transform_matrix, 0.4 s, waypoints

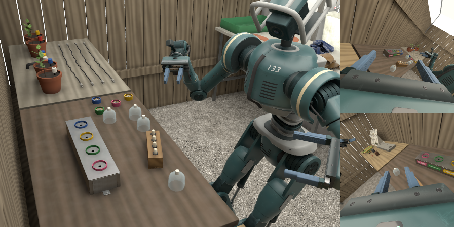R 395 -185 296, 53 78 -34, 79 -60 -12, 41. L 368 434 359, 63 -78 -7, -72 -61 32, 110. Base. Camera 925 881 825, -39 -78 -50, -90 42 4
right matrix: 0.296 0.793 0.533 0.395 0.200 -0.597 0.777 -0.185 0.934 -0.123 -0.335 0.296; gripper: 0.041
left matrix: 0.288 -0.724 0.626 0.368 0.147 -0.613 -0.776 0.434 0.946 0.316 -0.070 0.359; gripper: 0.110
base: 0.000 0.000 0.000

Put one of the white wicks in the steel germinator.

right matrix: 0.508 0.511 0.694 0.459 0.274 -0.859 0.432 -0.200 0.817 -0.029 -0.576 0.152; gripper: 0.032
